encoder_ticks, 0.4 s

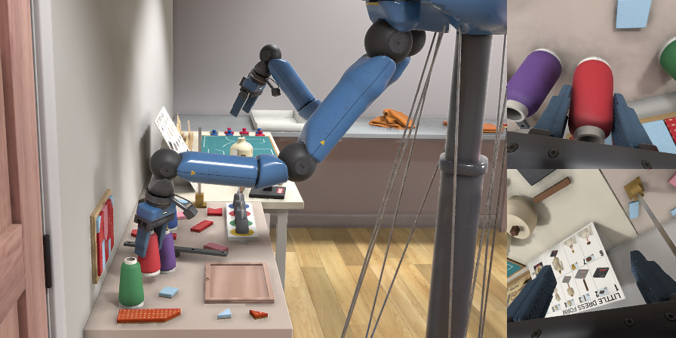R joints 10 32 106 3 -110 -4, 642 -300 324, 48 -4 -88, 7 100 0, 94. L joints 32 31 66 10 -87 -43, 589 492 91, 24 -5 -97, 19 98 0, 50. Torso joints 732. Base. Camera -121 1815 646, 31 -92 -23, -95 -32 2
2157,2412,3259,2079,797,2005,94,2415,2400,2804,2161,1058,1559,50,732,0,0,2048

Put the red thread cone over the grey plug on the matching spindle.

2157,2412,3258,2079,798,2005,94,2390,2417,2973,2160,878,1614,40,732,0,0,2048
